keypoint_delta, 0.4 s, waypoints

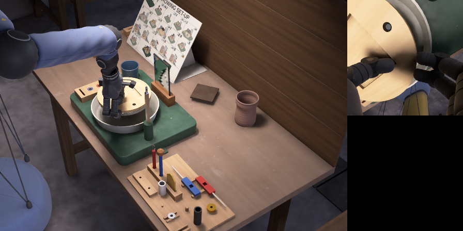R -216 1199 1436, 4 98 18, -21 18 -96, 31, tips 0 -28 160, 15 26 161, -15 25 160. Base. Camera 2106, 0 65 76, 100 0 0

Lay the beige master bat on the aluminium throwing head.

R500505499497503487503498515t500516489i500491497m500493498 B500500500
